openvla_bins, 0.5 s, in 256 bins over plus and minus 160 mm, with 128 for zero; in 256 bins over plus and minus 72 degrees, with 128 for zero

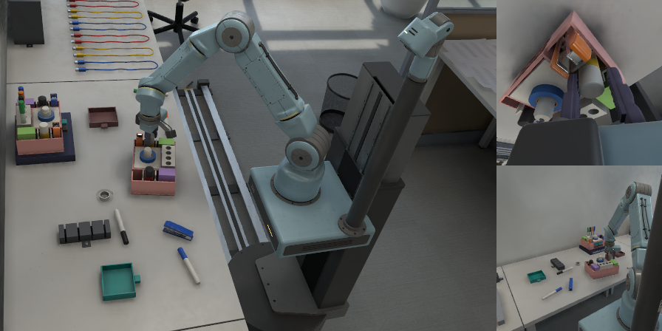R -324 -83 1826, -17 72 68, 40 -58 71, 32. Base. Camera 1313, 16 -72 -67

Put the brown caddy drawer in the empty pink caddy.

130 119 118 128 128 128 136 128 128 128
